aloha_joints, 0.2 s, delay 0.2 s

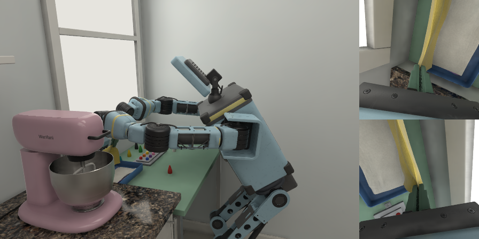R joints 128 4 -89 62 72 -89 -12, 670 -26 155, 40 -14 -91, 85 -30 42, 2. L joints 126 22 -86 60 84 -74 -71, 731 151 158, 40 -14 -91, -85 31 -42, 3. Torso joints 361. Base. Camera 283 1302 609, 2 -97 -24, -100 -1 -3
[2.199, 0.377, -1.509, 1.045, 1.458, -1.290, -1.234, 0.02, 2.231, 0.065, -1.557, 1.089, 1.251, -1.558, -0.217, 0.02, 0.361, 0.000, 0.000, 0.000]

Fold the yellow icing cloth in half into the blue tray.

[2.175, 0.331, -1.507, 0.961, 1.451, -1.266, -1.272, 0.05, 2.207, 0.055, -1.564, 1.037, 1.234, -1.525, -0.250, 0.00, 0.361, 0.000, 0.000, 0.000]
